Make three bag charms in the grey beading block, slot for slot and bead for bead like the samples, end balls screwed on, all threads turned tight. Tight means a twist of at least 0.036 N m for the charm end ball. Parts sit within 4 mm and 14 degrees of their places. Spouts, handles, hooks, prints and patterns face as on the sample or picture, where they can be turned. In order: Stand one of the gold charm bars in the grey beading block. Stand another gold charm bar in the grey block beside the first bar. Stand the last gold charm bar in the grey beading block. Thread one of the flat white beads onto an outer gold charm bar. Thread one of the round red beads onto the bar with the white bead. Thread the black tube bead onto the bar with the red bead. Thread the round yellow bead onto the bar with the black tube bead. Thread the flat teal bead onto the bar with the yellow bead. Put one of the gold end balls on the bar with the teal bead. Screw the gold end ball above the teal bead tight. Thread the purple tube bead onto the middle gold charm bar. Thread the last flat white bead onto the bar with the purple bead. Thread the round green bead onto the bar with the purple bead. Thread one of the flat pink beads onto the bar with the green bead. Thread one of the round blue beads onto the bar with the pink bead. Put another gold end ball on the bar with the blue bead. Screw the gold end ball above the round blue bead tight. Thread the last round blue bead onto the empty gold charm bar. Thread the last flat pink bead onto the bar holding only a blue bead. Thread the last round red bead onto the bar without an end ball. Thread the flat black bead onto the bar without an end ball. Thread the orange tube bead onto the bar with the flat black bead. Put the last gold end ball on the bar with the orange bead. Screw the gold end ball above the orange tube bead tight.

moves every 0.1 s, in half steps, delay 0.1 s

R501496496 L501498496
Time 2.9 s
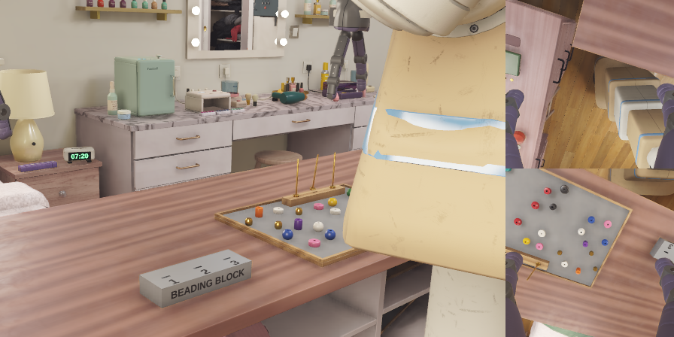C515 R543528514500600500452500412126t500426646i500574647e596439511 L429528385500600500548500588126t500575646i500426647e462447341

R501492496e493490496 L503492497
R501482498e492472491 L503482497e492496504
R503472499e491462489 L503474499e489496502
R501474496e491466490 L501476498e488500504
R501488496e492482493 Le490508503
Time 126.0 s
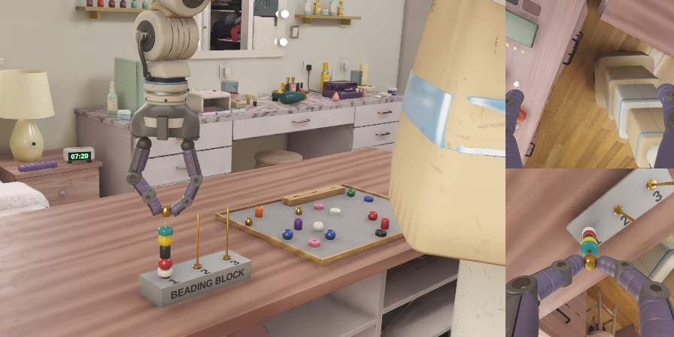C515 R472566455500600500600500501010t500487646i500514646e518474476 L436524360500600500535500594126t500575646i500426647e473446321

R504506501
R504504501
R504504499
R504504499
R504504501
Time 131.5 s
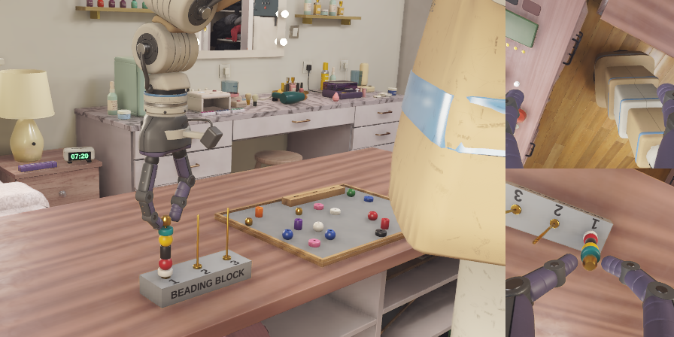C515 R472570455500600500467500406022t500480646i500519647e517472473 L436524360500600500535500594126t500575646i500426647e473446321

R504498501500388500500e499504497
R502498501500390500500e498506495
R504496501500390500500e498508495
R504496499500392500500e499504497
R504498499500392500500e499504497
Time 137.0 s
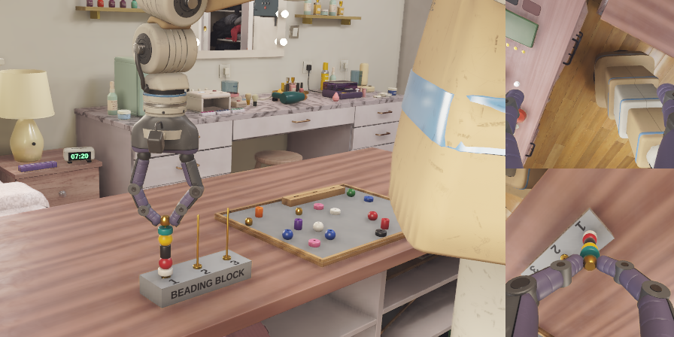C515 R472570455501600500402501521010t500486646i500513646e517480476 L436524360500600500535500594126t500575646i500426647e473446321

R504496499501536503500
hold
R504496501500502500500
hold
hold
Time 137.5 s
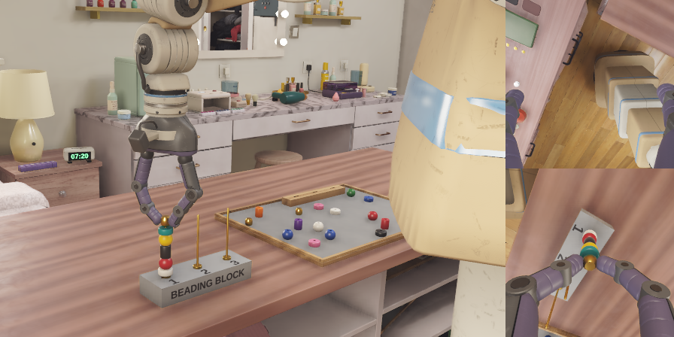C515 R472570455500600500407500536010t500486646i500513646e517481476 L436524360500600500535500594126t500575646i500426647e473446321

Rt500503499i500495498
Rt500501500i500498500
Rt500499500i500501500
Rt500497500i500503500
Rt500496500i500504500
hold
Rt500497500i500503500
hold
R504498499500496500500
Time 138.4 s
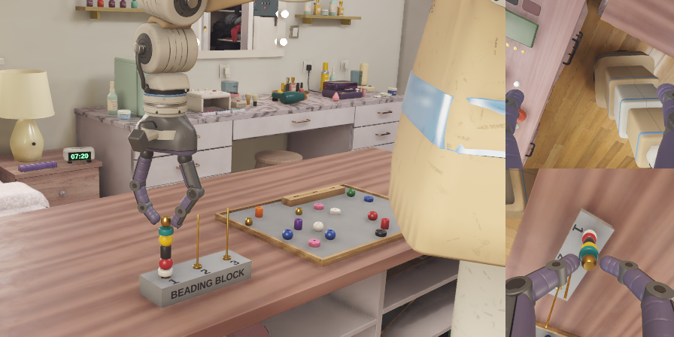C515 R472570455500600500407500536020t500481646i500518647e517481476 L436524360500600500535500594126t500575646i500426647e473446321

R504498499500474500500i500501500
R504498499500450500500
R506498502500424500500
R504496501500402500500e496478492
R504496501500392500500
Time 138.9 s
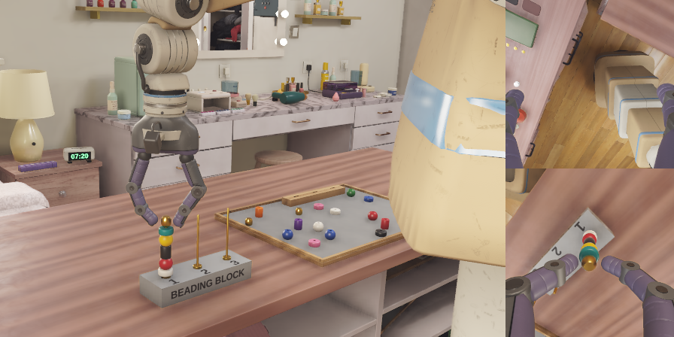C515 R472570455500600500400500494022t500481646i500519646e517478476 L436524360500600500535500594126t500575646i500426647e473446321

R504496499500390500500
R504498499500390500500
R504498501500390500500
R504498501500390500500
R504496501500390500500e498494493
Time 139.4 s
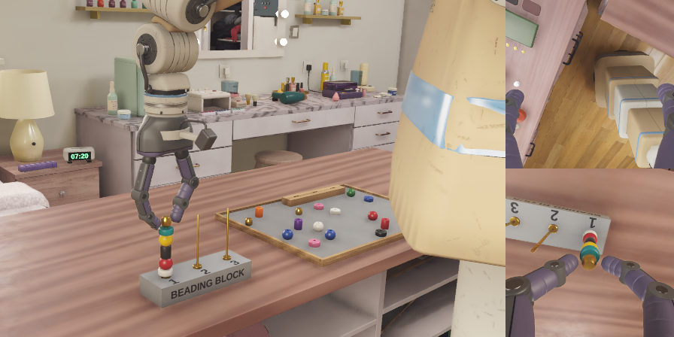C515 R472570455500600500452500412022t500481646i500519646e517472474 L436524360500600500535500594126t500575646i500426647e473446321

R506498500500390500500e499502497
R504498499500392500500e498508495
R504498501500392500500
R504496501500390500500e499504497
R504498499500390500500e498510495
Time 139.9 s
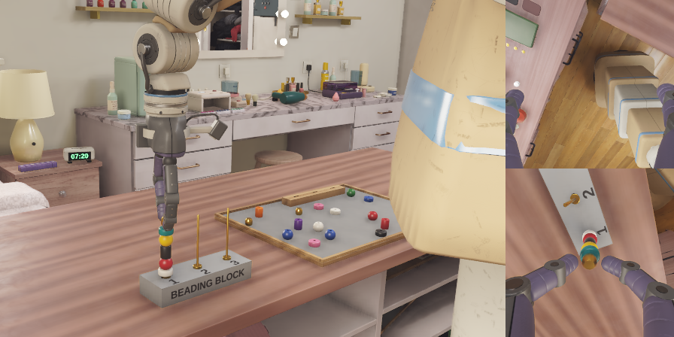C515 R472570455500600500549500413022t500481646i500519646e517472474 L436524360500600500535500594126t500575646i500426647e473446321

R504498501500390500500e498508495
R504498501500392500500
R504498501500390500500e497502490
R504496499500390500500e498508495
R504496499500392500500e498512499
